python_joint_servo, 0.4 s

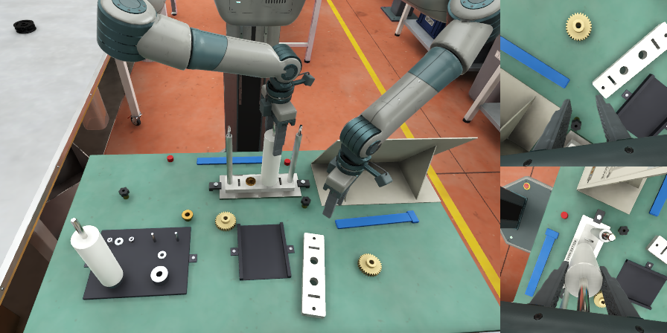R joints 87 11 -110 114 -102 72 0, 445 25 960, -1 0 -100, 97 26 -1, 55. L joints 90 27 -126 90 -90 54 -72, 623 178 888, 0 0 -100, 71 -71 0, 46. Torso joints 847. Base. Camera 1111 -111 1602, -67 7 -74, 7 100 4
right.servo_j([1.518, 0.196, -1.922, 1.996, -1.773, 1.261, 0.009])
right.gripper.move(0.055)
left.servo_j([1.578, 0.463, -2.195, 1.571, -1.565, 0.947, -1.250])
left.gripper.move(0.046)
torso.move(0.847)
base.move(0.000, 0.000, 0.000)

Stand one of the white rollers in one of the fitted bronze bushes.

right.servo_j([1.516, 0.196, -1.923, 1.993, -1.773, 1.261, 0.006])
right.gripper.move(0.071)
left.servo_j([1.575, 0.459, -2.192, 1.560, -1.559, 0.949, -1.215])
